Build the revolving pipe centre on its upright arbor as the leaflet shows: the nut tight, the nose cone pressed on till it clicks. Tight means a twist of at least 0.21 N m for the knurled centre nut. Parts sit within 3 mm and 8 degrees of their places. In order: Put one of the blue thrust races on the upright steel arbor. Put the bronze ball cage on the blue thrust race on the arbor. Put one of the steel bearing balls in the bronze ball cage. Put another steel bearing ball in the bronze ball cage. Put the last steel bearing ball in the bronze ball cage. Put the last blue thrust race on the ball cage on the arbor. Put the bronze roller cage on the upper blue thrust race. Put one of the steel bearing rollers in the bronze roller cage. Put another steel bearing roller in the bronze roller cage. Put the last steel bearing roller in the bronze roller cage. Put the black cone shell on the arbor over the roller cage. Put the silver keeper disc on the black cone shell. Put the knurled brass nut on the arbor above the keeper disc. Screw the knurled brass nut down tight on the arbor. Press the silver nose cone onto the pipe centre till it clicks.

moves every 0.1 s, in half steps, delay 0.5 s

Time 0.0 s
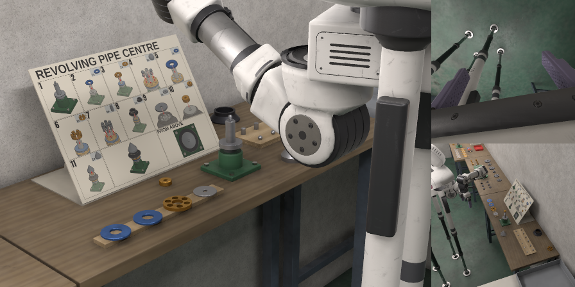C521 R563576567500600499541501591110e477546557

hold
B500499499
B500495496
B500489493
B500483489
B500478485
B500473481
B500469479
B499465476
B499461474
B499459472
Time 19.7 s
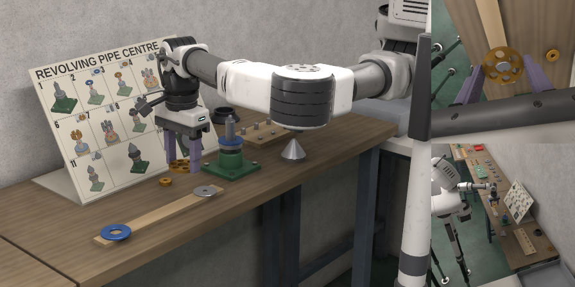C521 R478635588500600500428500570058e523575510

R556486595
R546502578
R533514554
R516514527
R506508510
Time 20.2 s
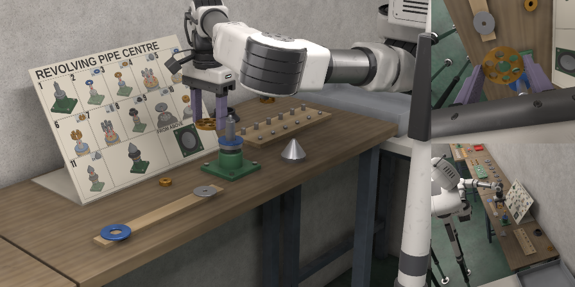C521 R492624612500600499428501569058e511568526

hold
hold
hold
hold
hold
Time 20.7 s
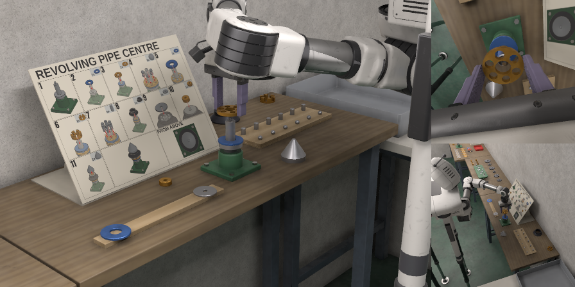C521 R501625627500600499428501570058e505566536

R499498498
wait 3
R499514502
R501526502
R502526501
R501520498
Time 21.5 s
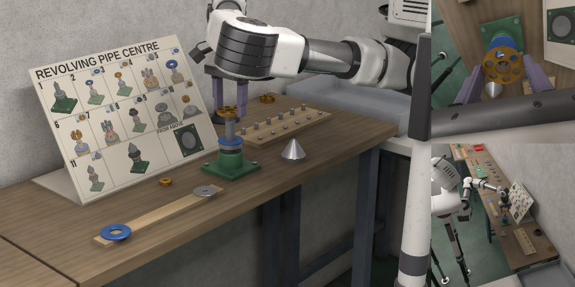C521 R501625627500600500428500570058e505567536

R500528500
R500540500
R502548501
R500544500
R500530500
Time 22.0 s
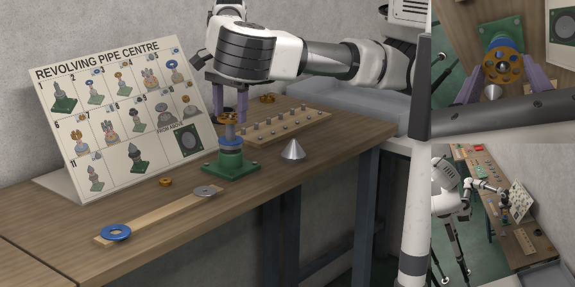C521 R501630627500600499428501569058e505569536

R500516500
hold
hold
hold
R500500500500500500514
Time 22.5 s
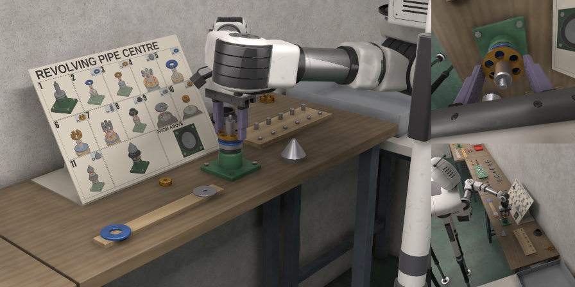C521 R501640627500600499428501570058e504573536

R500500500500500500511
hold
hold
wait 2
R500484500
R500456500
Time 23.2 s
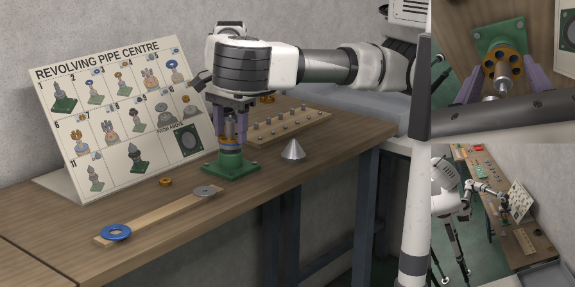C521 R501641627500600499428500569067e504574537

R500434500
R501426498
R499442498
R500472500
hold
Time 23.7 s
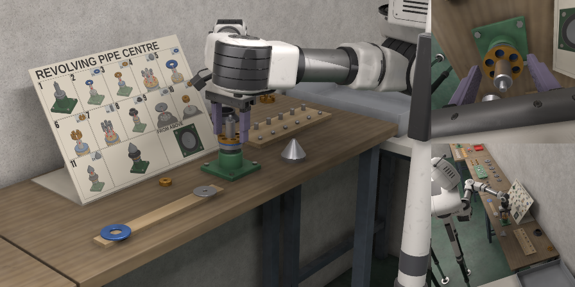C521 R501637627500600500428500570069e504572536

hold
R500500500
R505494512500504500460
R516484535500512500460
R527484563500522500460
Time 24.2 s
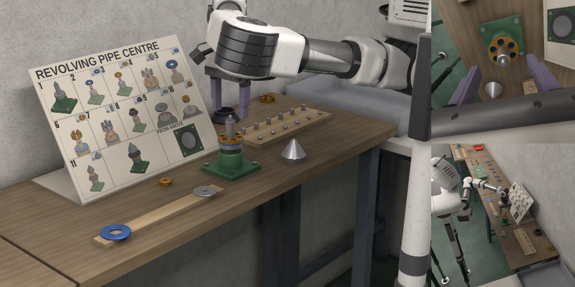C521 R501626627500600500428500570069e505567536

R539496589500528500500
R546516601500532500500
R547532603502532501467
R545548597502532501500
R541564587500532500500
R531576570500532500500
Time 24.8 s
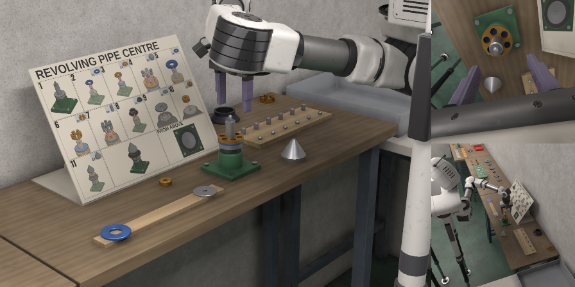C521 R505624636500600499436501577063e501565548

R521582545502528501500e491552549
R511568521502520499500
R504542507501512498500
R499518502
R500506500
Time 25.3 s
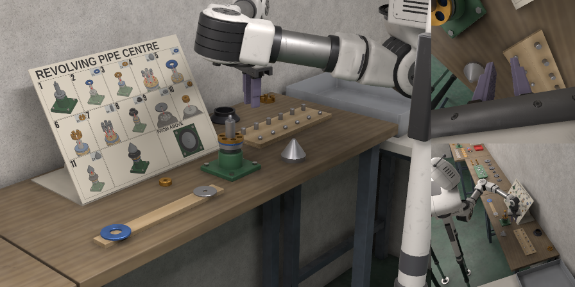C521 R516633658500600499458501591022e496570570

hold
hold
hold
hold
R500516500
